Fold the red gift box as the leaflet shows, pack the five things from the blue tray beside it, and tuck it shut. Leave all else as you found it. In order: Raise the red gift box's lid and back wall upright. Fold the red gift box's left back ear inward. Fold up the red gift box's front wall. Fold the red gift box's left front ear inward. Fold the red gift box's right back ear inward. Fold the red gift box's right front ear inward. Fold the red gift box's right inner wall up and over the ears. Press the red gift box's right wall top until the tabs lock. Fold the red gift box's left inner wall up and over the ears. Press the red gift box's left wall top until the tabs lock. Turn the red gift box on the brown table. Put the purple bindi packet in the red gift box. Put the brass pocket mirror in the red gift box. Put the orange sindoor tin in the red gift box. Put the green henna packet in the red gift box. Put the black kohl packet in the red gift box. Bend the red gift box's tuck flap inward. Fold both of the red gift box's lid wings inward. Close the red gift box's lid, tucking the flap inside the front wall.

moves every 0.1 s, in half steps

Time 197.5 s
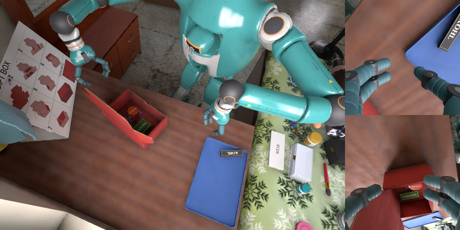C560 R432660384530593477573493567060t500461638i512538639m488538639e427623469 L554676338500600500538501407034t500526645i512474647m488475646e626613324

L541528460498518499500
L542530461498518499500
L542530461500520500500
L542528461500520500500
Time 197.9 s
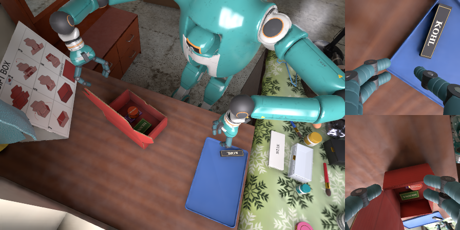C560 R432660384530593477573493567060t500461638i512538639m488538639e427623469 L563682330500600500524501403034t500526645i512474647m488475646e635610328

L541528460498520499500
L541528460498520499500
L540528465500518500500
L533524470500516500500
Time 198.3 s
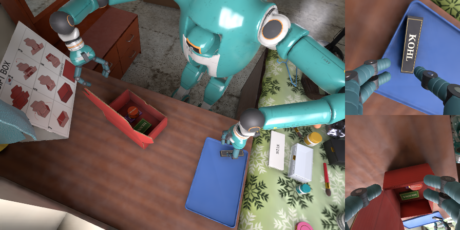C560 R432660384530593477573493567060t500461638i512538639m488538639e427623469 L572688322500600501510501400034t500526645i512474647m488475646e641606331

L525516477500512500500
L514508487
hold
hold
hold
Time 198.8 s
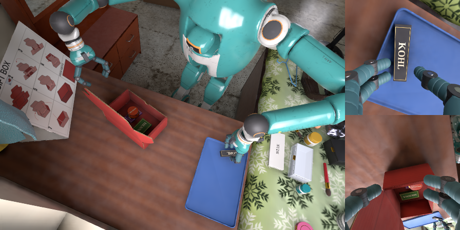C560 R432660384529593477573493567060t500461638i512538639m488538639e427623469 L574690319500600501506501400034t500526645i512474647m488475646e643605332

L501506503
L501514503
L502522501
L500524500
